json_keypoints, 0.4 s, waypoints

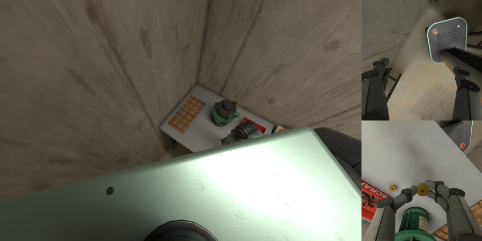R 238 -349 123, 1 0 -100, 12 99 0, 14, tips 0 -16 145, 12 14 146, -12 16 147. L 69 275 53, 0 0 -100, -27 -96 0, 126, tips 0 75 146, 12 -74 147, -12 -74 147. Base. Camera 109 -15 867, 42 -10 -90, -23 -97 0
{"right": {"points": [237.3, -349.0, 243.3, 236.0, -366.4, 123.3, 240.2, -332.5, 123.2], "thumb": [0.0, -16.2, 144.6], "index": [11.5, 14.4, 145.9], "middle": [-11.5, 15.8, 146.8]}, "left": {"points": [68.9, 274.6, 173.5, 49.4, 204.4, 53.4, 88.6, 345.1, 53.6], "thumb": [0.0, 75.0, 145.5], "index": [11.5, -73.6, 146.7], "middle": [-11.5, -73.9, 146.8]}, "base": [0.0, 0.0, 0.000]}

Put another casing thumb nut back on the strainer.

{"right": {"points": [315.5, -379.8, 311.7, 323.0, -386.7, 191.7, 309.6, -371.9, 191.7], "thumb": [0.0, 8.7, 131.9], "index": [11.5, -4.7, 137.8], "middle": [-11.5, -7.0, 136.6]}, "left": {"points": [68.7, 274.8, 173.4, 49.0, 204.7, 53.3, 88.3, 345.4, 53.6], "thumb": [0.0, 75.2, 145.4], "index": [11.5, -74.1, 146.5], "middle": [-11.5, -74.0, 146.7]}}
